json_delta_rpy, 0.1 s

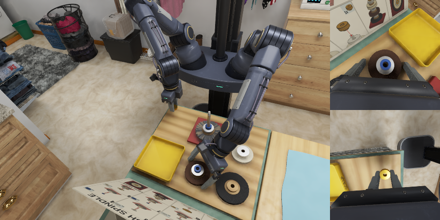R 458 -81 70, 0 0 -100, -100 0 0, 29. L 700 123 30, 40 -41 -82, -71 -70 0, 110. Base. Camera 1016 240 752, -56 -38 -74, -44 89 -12

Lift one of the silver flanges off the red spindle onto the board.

{"right": {"grip": 0.01}, "left": {"position": {"x": -3.3, "y": 3.9, "z": 5.0}}}
